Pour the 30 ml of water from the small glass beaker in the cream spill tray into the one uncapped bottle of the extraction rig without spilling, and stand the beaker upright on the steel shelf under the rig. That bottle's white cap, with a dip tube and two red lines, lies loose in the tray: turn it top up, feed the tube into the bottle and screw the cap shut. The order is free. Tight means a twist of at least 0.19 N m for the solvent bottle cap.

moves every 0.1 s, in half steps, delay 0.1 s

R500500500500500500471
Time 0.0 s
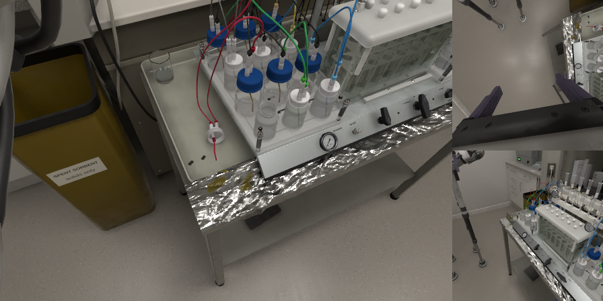C556 R547526243501600499465501594110e470511265

R495502504500496500500
R488504513503488500460
R476508527504476498460
R462512539507462497461e438496480
R447518556508446496500e413490464
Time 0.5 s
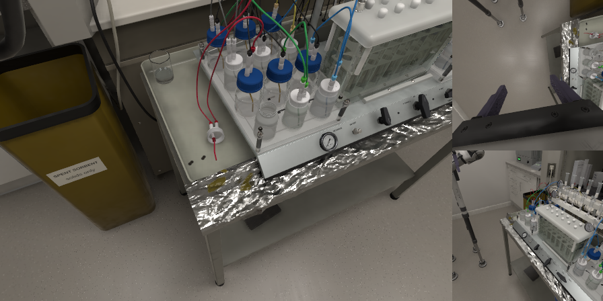C556 R544527246502600501454500589082e467512264

R433524568511434495500e403496457
R423530582510422493500e401510453
R415534594513412489500e400514447
R410538603514406488500e405518444
R410540603513404485500e417518445
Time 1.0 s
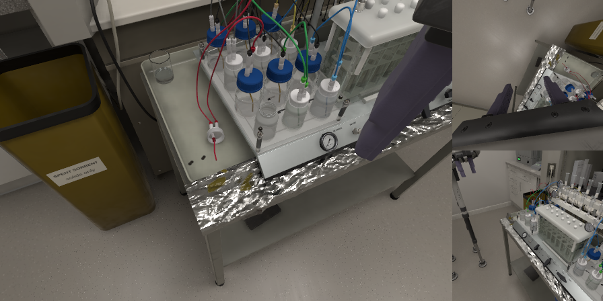C556 R525534267504599512409498541064e443512253

R415544604513406482500e430536457
R416546605514408481500e448576487
R420548607514408478500e465610511
R421550608513408475500e478630521
R424554608514408471500e488628516
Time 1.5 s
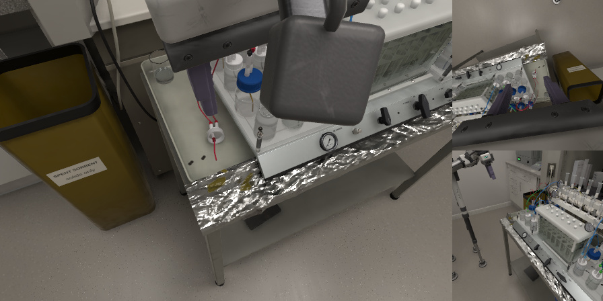C556 R503546294504596526409515461064e427527246

R427558608514410471500e493616507
R430560610513410468500
R432560611513412465500e504588501
R435560611513414462500
R439566611514416461500
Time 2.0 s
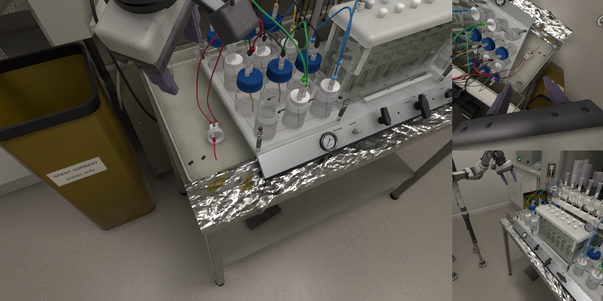C556 R484561321505591540471540413064e424554247

R442568611512418459500e510558497
R445570611512420457500e513548499
R446570612513422455500e521550505
R449572611512424452500e538566513
R453574612514426451500
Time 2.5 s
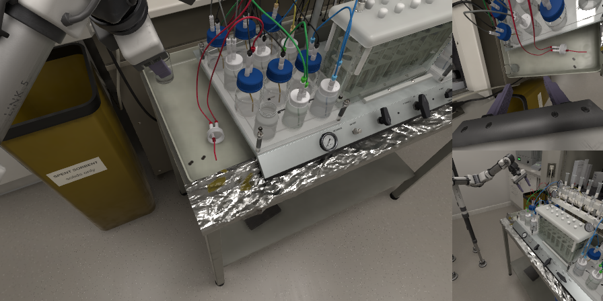C556 R469578349505585552550544425064e427570247

R453578612512426449500
R458576605511432451500
R464570597511438454500
R472560583509448460500e542512523
R478548568509458467500
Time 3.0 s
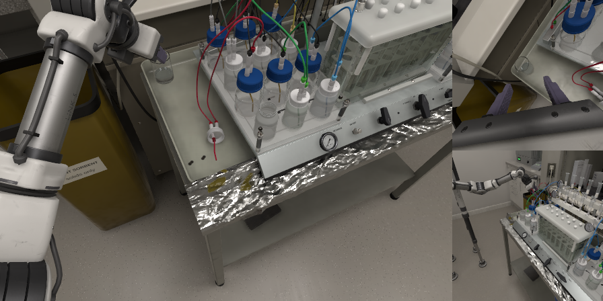C556 R457597375504578563595516474064e440582253

R485534551508470476500
R491526536505480484500
R499514522503490490500
hold
hold
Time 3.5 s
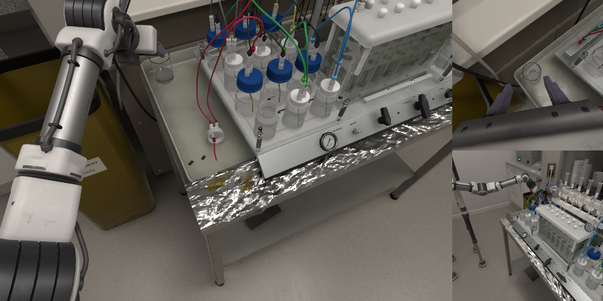C556 R453604385504574567600500494064e447581258

hold
R502502501
R501506506507502500500
R503512510516506499500
R503526517527512497500
R507536525535516496500
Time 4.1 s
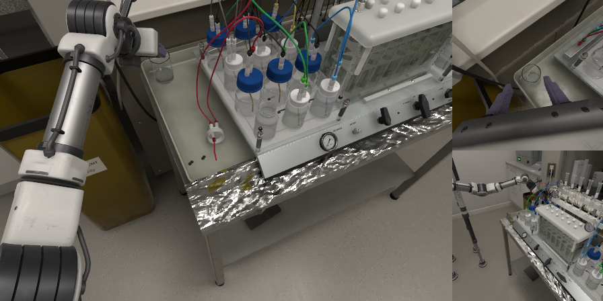C556 R454606386505571570600500492064e447584256

R510548530536516494500
R512550531532514493500
R512544531522510496500
R509536531514504498500
R509526529
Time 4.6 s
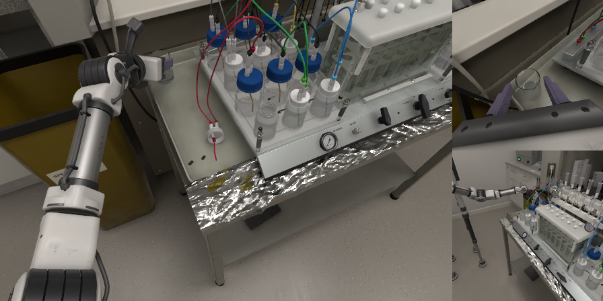C556 R456617393518550585598500480064e450594253

R507520525503500500492
R504510518
R502508511500500500483
hold
hold
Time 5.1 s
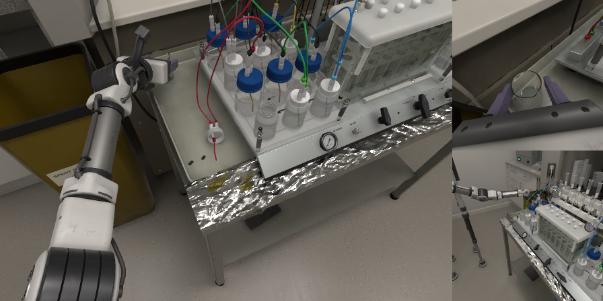C556 R458621399518547586598500479064e455590258

hold
hold
hold
hold
hold
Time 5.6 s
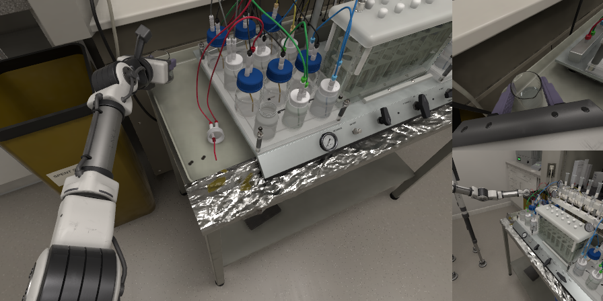C556 R457621399518547586598500479052e455590258

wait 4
R500496500
R500490500
R500478497
R500468490e479502488
R502456480500498500500
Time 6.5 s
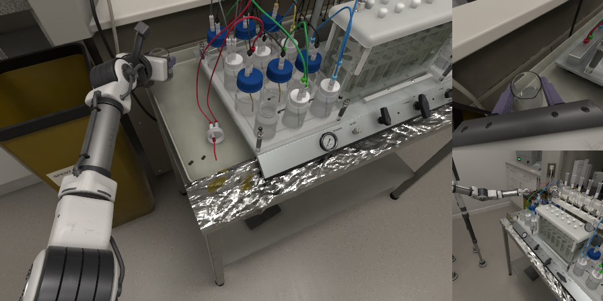C556 R457618398518547586598500479052e455590258

R505446469500494500500
R510438453500492500500
R511438437500490500500
R515440417500488500500
R520442404500486500500e483556441
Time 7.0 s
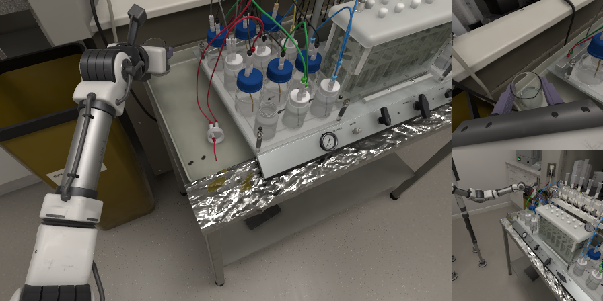C556 R460603384511547587599500487052e447600246

R528448397500486500500e492556443
R535456394500486500500e504554446
R542464395500486500500e517552453
R550466398500484500500e533552462
R558470403500484500500
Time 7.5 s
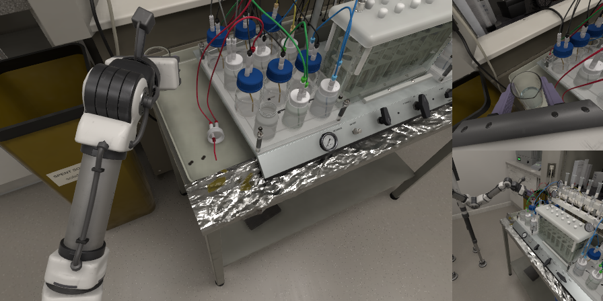C556 R468592360501547588600500499052e447611235

R565472407498486499500
R571474413498488499500
R576474419498488499500e532516501
R582478431495488496500e528502516
R584484442492490494500e529492531
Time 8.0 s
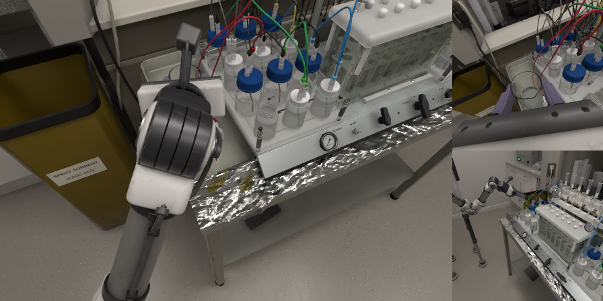C556 R485584337490547588599499511052e456620230

R586488456487492491500e532482545
R590490469484494488500e534472555
R591492484482494484500e539462563
R590496496479496482500
R584502504476498478500
